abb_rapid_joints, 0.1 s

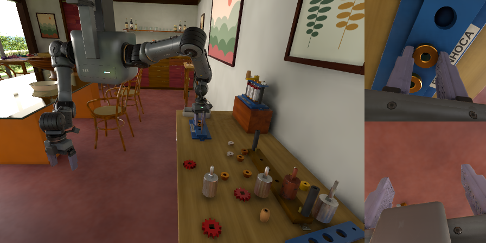R joints 21 -10 -40 84 21 -107 20, 461 42 784, 0 0 -100, 0 -100 0, 94. L joints 119 55 98 124 55 -4 -57, -35 570 843, 2 1 -100, 50 -87 0, 32. Torso joints 376. Base. Camera 1012 680 1303, -90 -19 -40, -22 98 4
T_ROB_R: MoveAbsJ [21.0,-9.8,-39.6,84.2,20.7,-107.5,20.5], vmax, fine, tool0;
T_ROB_R: g_MoveTo 94.0;
T_ROB_L: MoveAbsJ [119.3,55.4,97.8,124.4,55.2,-4.1,-57.4], vmax, fine, tool0;
T_ROB_L: g_MoveTo 32.2;
Set_torso [376.4];
Set_base [0.0,0.0,0.0];

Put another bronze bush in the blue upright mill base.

T_ROB_L: g_MoveTo 45.1;
